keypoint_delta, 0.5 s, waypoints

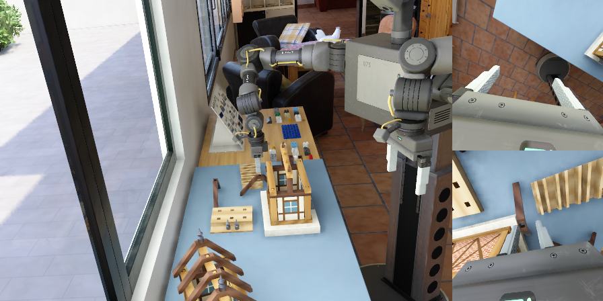R 52 858 1641, 0 100 0, 4 0 100, 34. L 378 545 928, 0 100 0, -21 0 98, 110. Base. Camera 978, -4 42 91, 100 10 0

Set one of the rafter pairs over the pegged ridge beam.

R500502500498500482499500520 L500500500 B500500500
